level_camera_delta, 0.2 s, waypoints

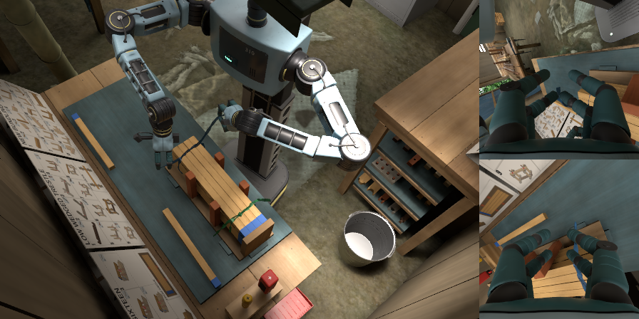R -200 1202 668, -5 95 -29, -15 28 95, 23, tips 19 -20 131, 19 19 131, -19 20 131, -19 -19 131. L 7 1116 813, -33 70 63, 25 71 -66, 26, tips 18 21 131, 19 -21 131, -19 -8 127, -19 8 128. Base. Camera 1414, 4 87 50, 100 -5 0

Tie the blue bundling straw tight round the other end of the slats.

R504509512519488505501t500500500i500500500m500500500r500501500 L500500500500500500499i500500500m500513493r500487493 B500500500
